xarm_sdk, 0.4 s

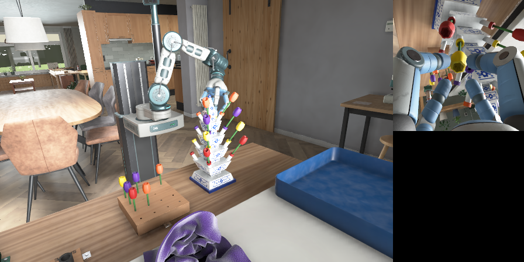R 525 126 1028, 38 -47 -80, 74 -36 56, 38, tips 0 -28 158, 28 0 157, 0 28 157, -28 0 158. Base. Camera 1374 -551 1306, -78 53 -32, 58 82 -5
arm.set_servo_cartesian([525.2, 126.2, 1027.7, 144.7, 12.1, 55.4])
arm.set_gripper_position(200)
arm.move_thumb(0.0, -28.4, 157.6)
arm.move_index(28.3, 0.0, 156.9)
arm.move_middle(0.0, 28.3, 157.4)
arm.move_ring(-28.3, 0.0, 157.8)
base.move(0.0, 0.0, 0.0)

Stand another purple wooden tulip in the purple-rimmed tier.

arm.set_servo_cartesian([471.8, 58.9, 1046.7, 152.6, 15.8, 68.8])
arm.set_gripper_position(202)
arm.move_thumb(0.0, -28.3, 157.6)
arm.move_index(27.5, 0.0, 156.9)
arm.move_middle(0.0, 28.0, 157.5)
arm.move_ring(-28.2, 0.0, 157.9)
